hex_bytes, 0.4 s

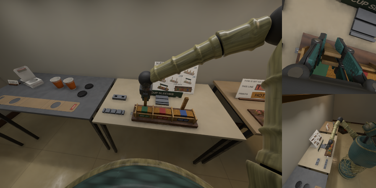R 37 497 530, 4 93 35, 99 1 -12, 23. Base. Camera 1444, 0 66 75, 100 0 0

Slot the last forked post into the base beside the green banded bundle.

7F77E68737F17CA806FFF800800800
